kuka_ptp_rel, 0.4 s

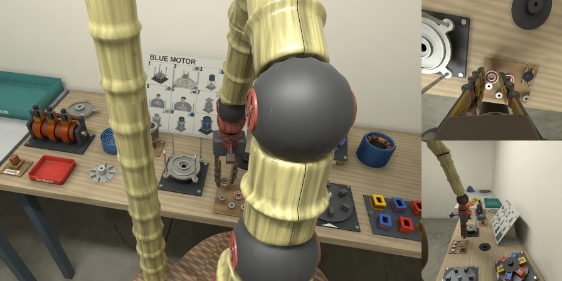R joints -36 11 40 108 -1 20 3, 382 253 870, 1 0 -100, 56 -83 0, 30. Torso joints 264. Base. Camera -227 -27 1614, 65 37 -66, 52 -85 4

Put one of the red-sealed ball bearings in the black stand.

PTP_REL {A1 -0.93, A2 -7.95, A3 -5.55, A4 2.84, A5 0.24, A6 10.37, A7 4.69}
GRIP(19.2)
